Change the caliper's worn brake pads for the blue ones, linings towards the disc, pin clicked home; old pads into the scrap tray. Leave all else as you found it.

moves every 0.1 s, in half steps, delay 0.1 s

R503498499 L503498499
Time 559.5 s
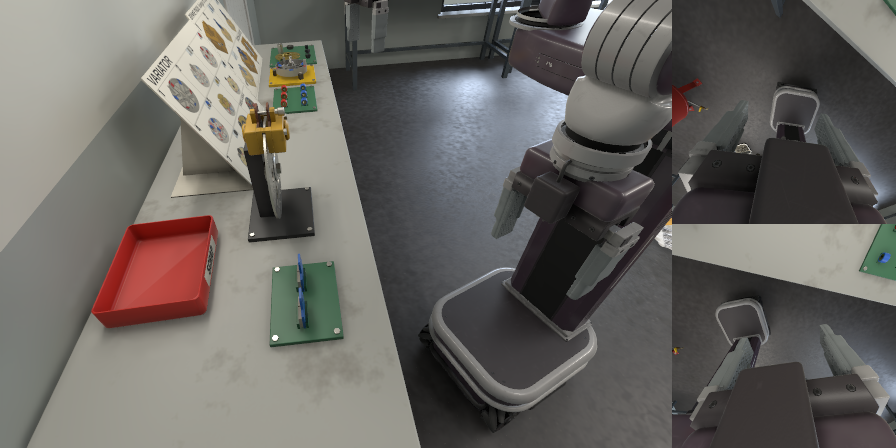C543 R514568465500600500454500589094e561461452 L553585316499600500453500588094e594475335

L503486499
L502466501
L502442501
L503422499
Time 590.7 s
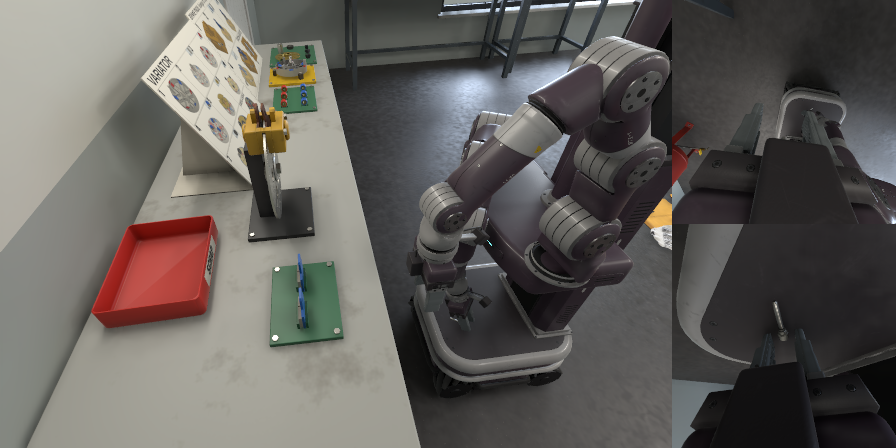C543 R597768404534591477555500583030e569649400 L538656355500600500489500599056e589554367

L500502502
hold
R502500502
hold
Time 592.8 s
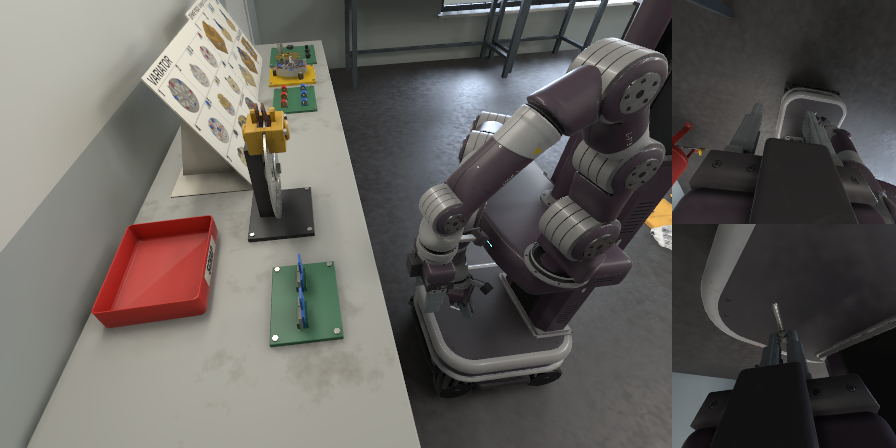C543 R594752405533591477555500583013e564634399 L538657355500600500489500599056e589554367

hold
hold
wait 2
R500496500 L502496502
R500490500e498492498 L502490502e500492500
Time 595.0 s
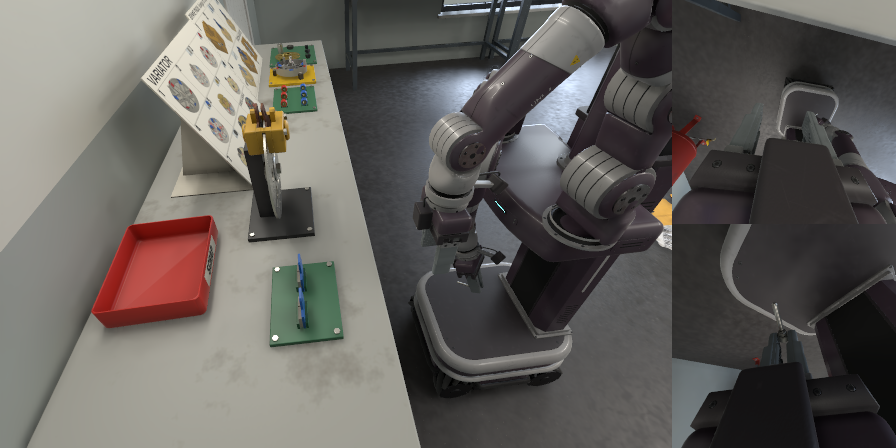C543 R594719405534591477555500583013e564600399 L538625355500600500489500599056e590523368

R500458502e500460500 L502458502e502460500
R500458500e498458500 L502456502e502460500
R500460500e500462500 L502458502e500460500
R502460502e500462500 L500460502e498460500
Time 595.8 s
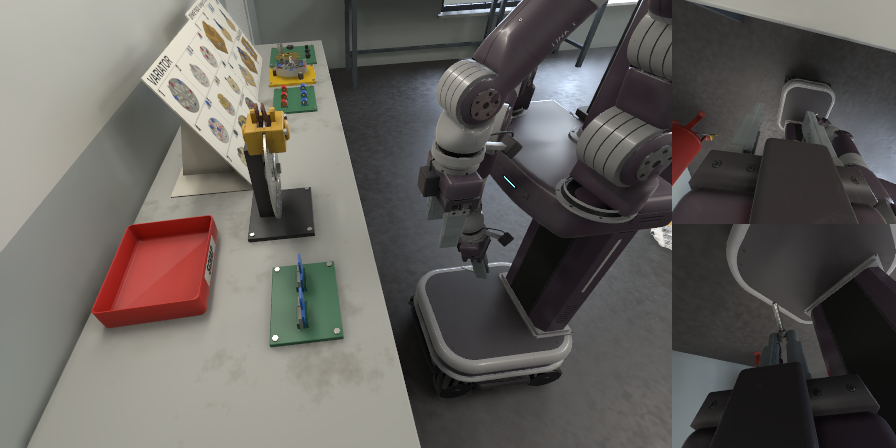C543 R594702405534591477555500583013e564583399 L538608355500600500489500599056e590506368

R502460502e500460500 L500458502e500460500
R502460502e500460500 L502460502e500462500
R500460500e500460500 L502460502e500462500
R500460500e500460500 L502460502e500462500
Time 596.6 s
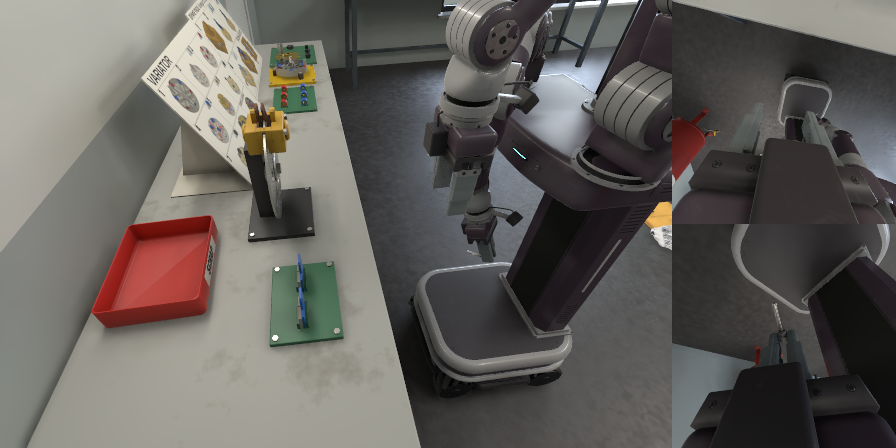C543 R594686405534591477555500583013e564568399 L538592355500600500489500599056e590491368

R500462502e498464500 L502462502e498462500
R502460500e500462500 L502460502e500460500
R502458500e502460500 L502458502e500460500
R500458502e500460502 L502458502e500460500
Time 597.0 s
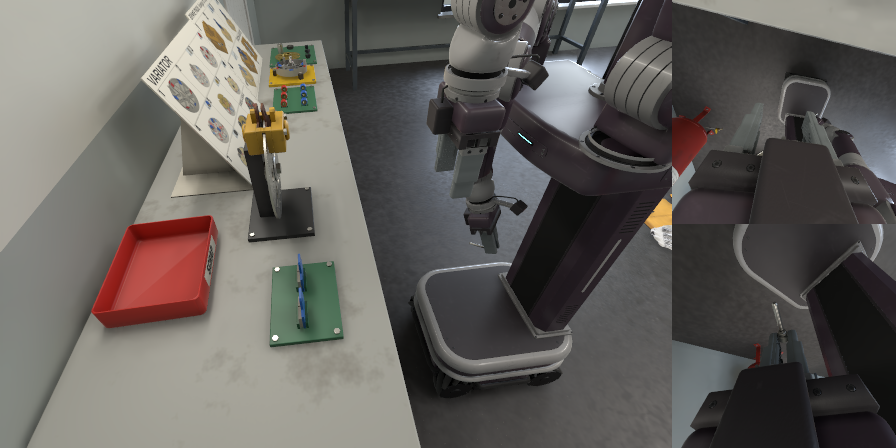C543 R594676405534591477555500583013e564557399 L538582355500600500489500599056e590480368

R500460502e498460502 L502458502e500460500
R502462502e500464500 L502460502e500462500
R502460502e500462500 L500458502e500462500
R500458500e500460500 L500458502e500462500
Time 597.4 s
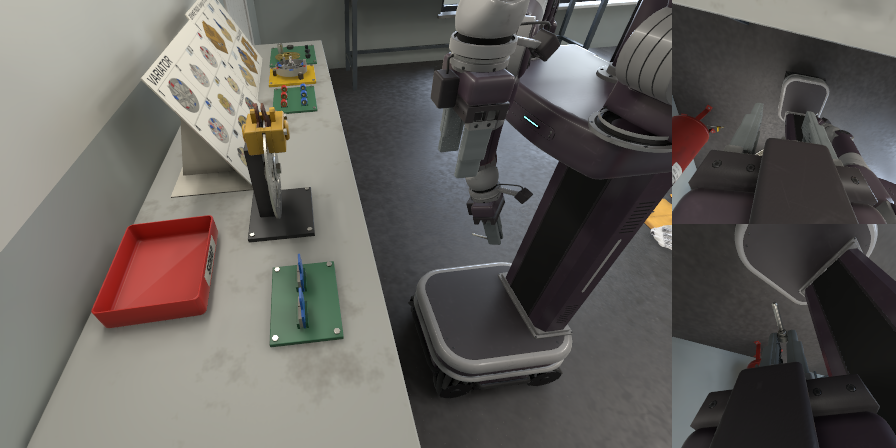C543 R594668405534591478555500583013e564549399 L538574355500600500489500599056e590472368

R500460500e500462500 L502460502e500462500
R502462502e500464500 L502462502e500462500
R502462502e500464500 L502462504e500462500
R500462502e500464500 L502462504e500462500
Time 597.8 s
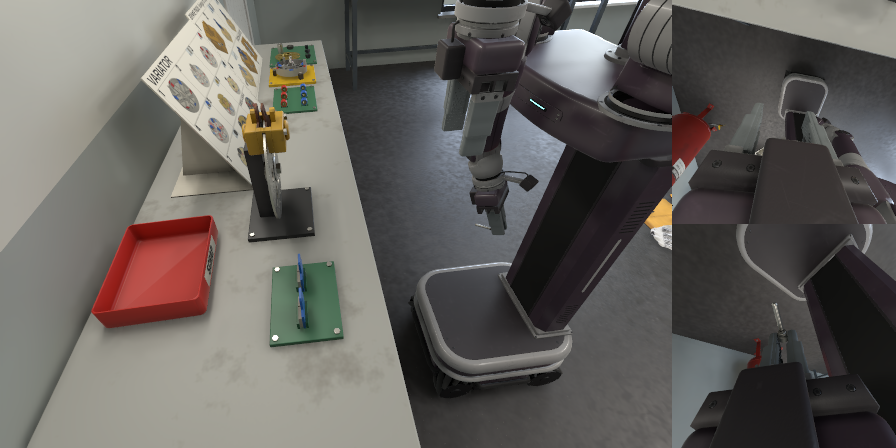C543 R594660405534591477555500583013e564541399 L538565355500600500489500599056e590464368

R500464502e500466500 L502464502e498462500
R502468502e500470500 L502468502e494464498
R502476500e500478500 L502474502e494468498
R500482500e500484500 L502480502e498478500
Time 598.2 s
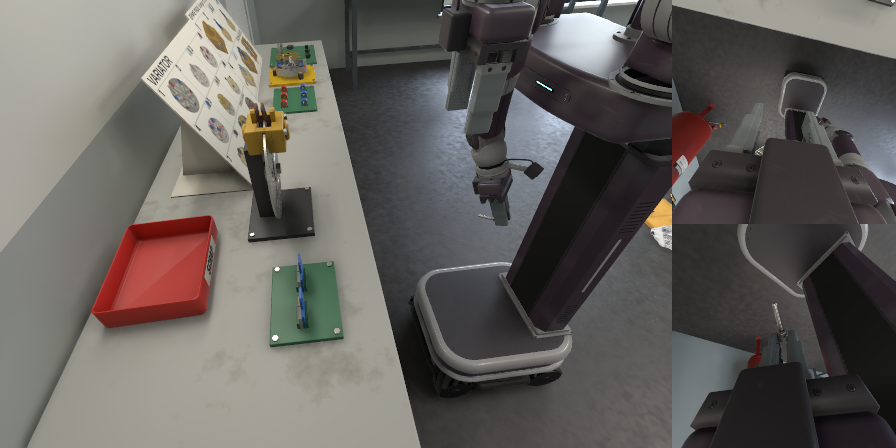C543 R594653405534591478555500583013e564534399 L538559355500600500489500599056e589456367

R500488502 L502488502e500488500
hold
hold
R485490511500494500500
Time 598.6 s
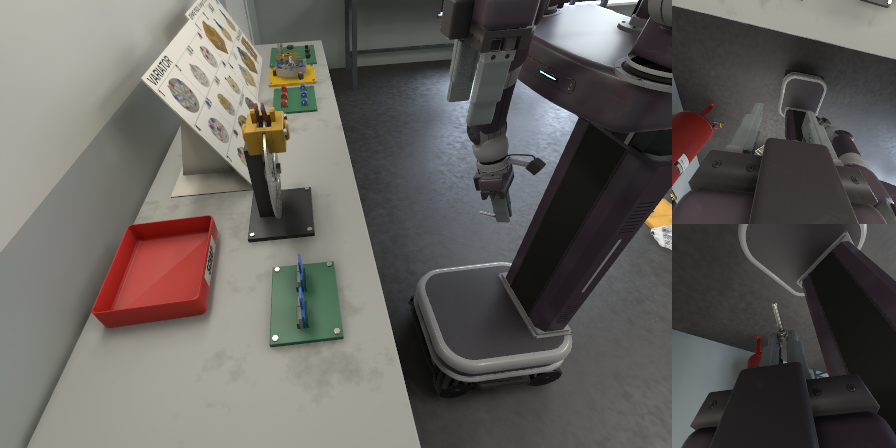C543 R594651405534591477555500583013e564533399 L538557355500600500489500599056e589454367

R465482522500488502500
R442474533500482502500
R430468542502476502500
R423460548504472502500
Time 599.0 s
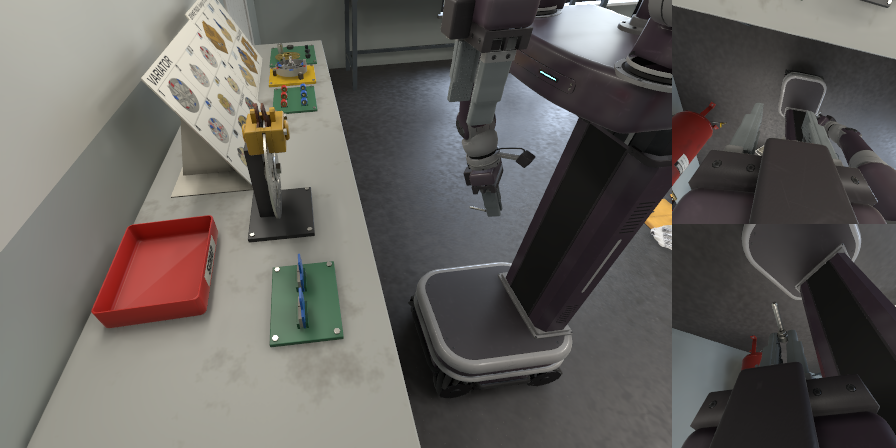C543 R585647410535592481546501589013e550527408 L538557355500600500489500599056e589454367

R421454550502470502500
R425448552502470502500
R433444554502472502500
R441436555502472502500
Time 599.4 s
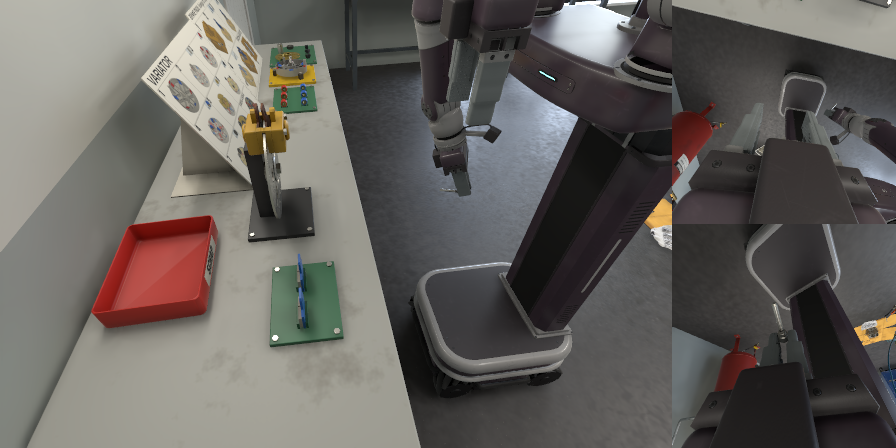C543 R568636421537592489527501596013e537513423 L538557355500600500489500599056e589454367

R447430557502472500500
R455426558502474498500
R461424558502474498500
R467428554502476498500
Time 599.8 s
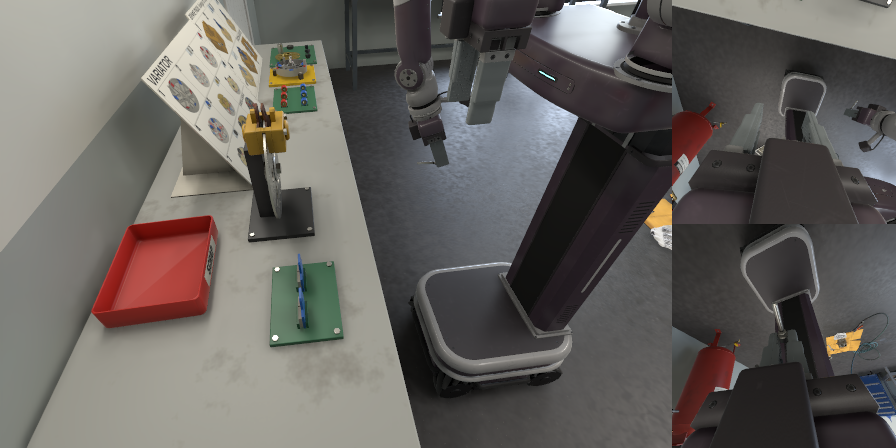C543 R556621433539592496507502600013e534497437 L538557355500600500489500599056e589454367

R471434548504478496500
R478448537504484498500
R484464527504488498500
R493482514
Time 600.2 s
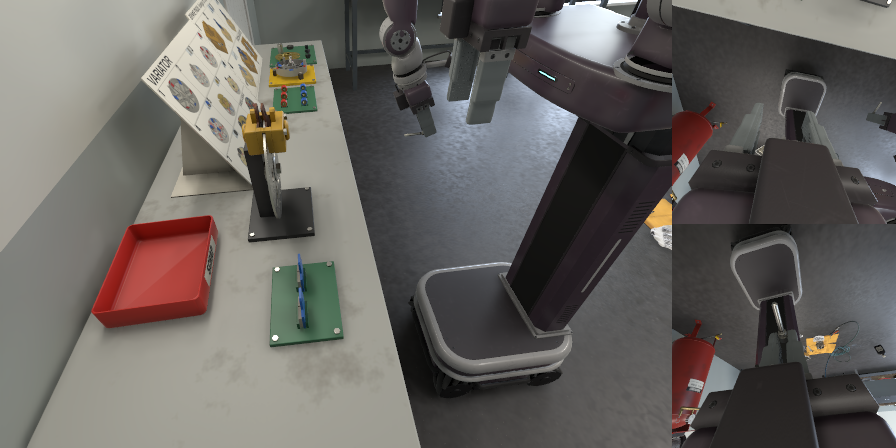C543 R550609442540592502494501600013e537487444 L538557355500600500489500599056e589454367

hold
hold
hold
hold
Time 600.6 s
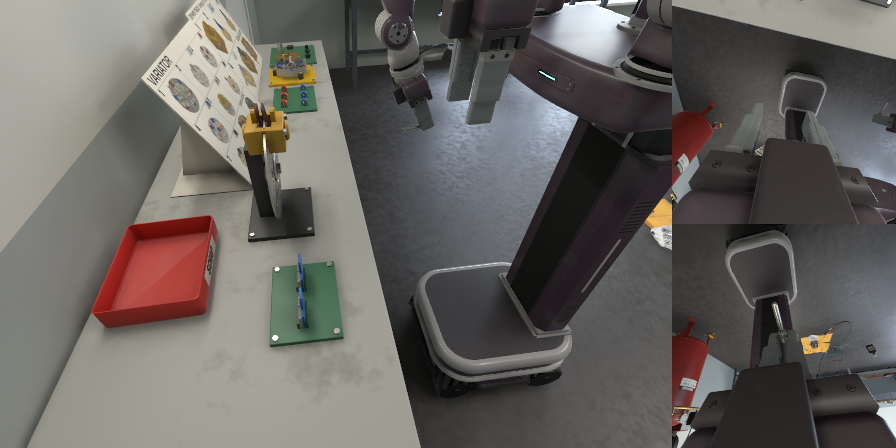C543 R550607443541591504492500600013e537487444 L538557355500600500489500599056e589454367

hold
B503500500
B511500500
B523500500
B536500500
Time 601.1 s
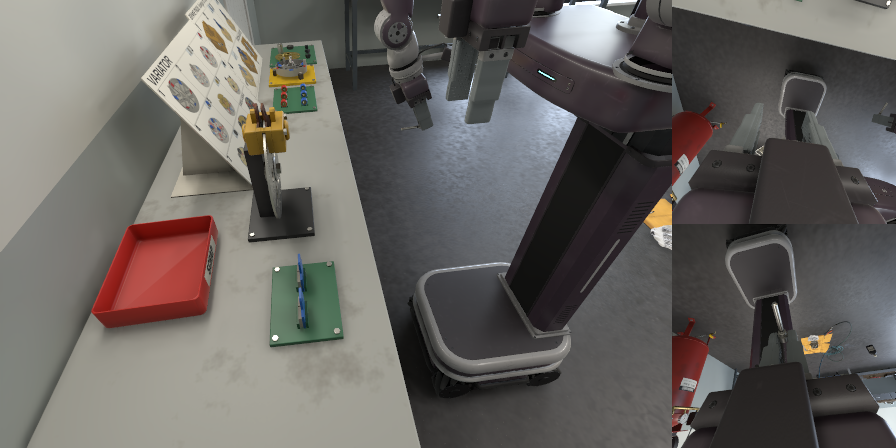C543 R548607443540591504492500600013e532487444 L536556355499600500489500599056e584454367

B546500499
B553500499
B558501499
B559501500
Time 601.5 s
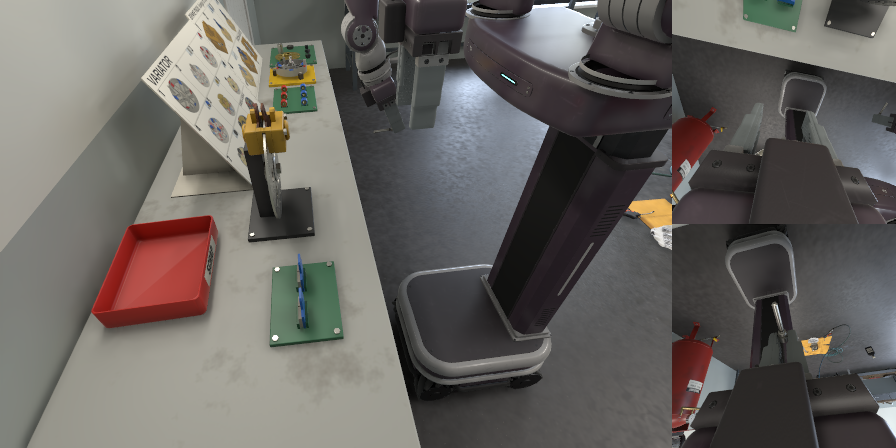C543 R529607441541591504492500600013e517487442 L517557353500600500490500599056e568454365

B558500500
B555500499
B548500499
B539500500
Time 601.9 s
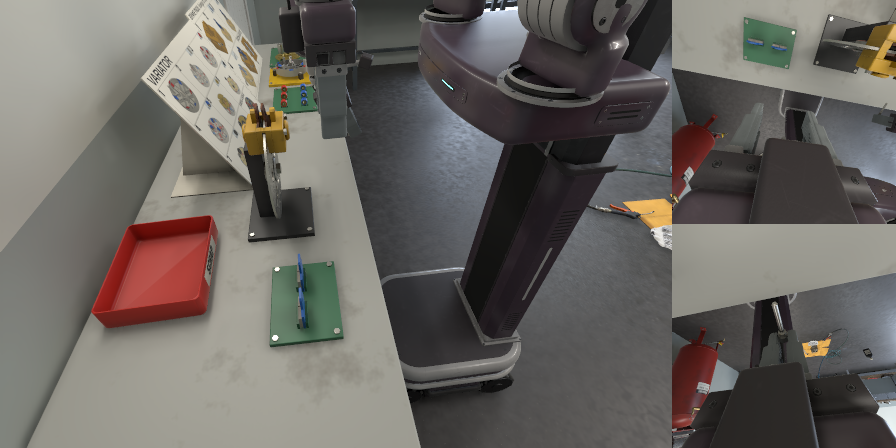C543 R501607438541591504492500600013e487486439 L489557350500600500490500599056e539454362

B528500500
B516500500
hold
hold
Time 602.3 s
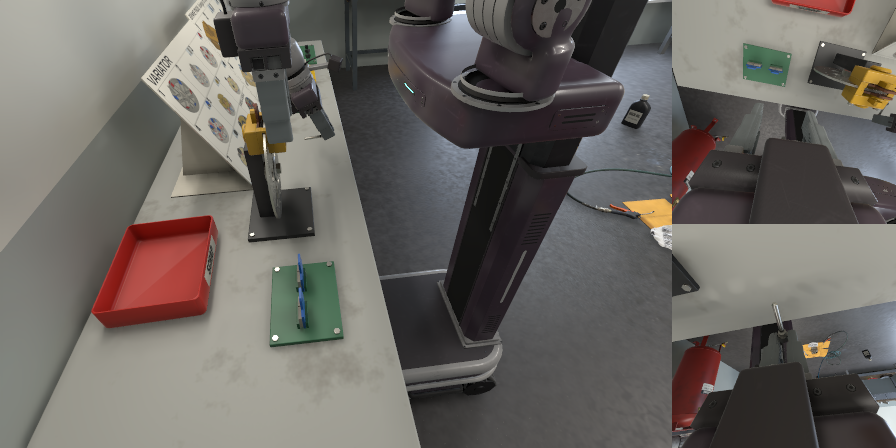C543 R491607437541591504492500600013e479486438 L479557349500600500490500599056e531454361

hold
hold
hold
hold
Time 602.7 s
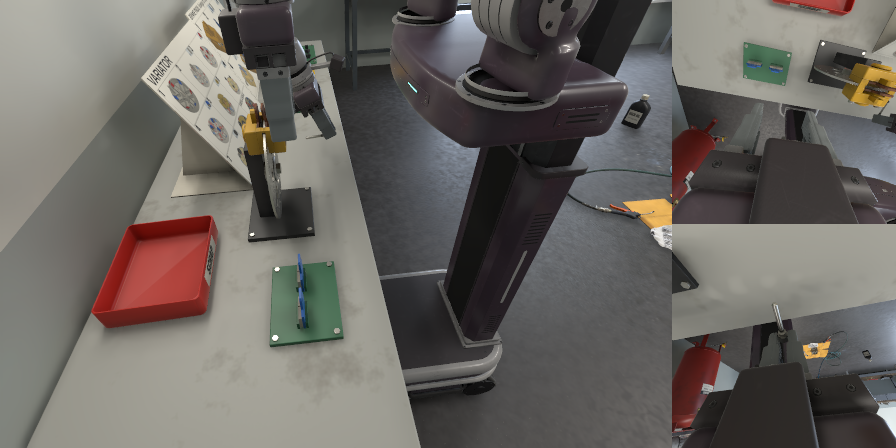C543 R492607437541591504492500600013e479487438 L480557349500600500490500599056e531454361

hold
hold
hold
hold
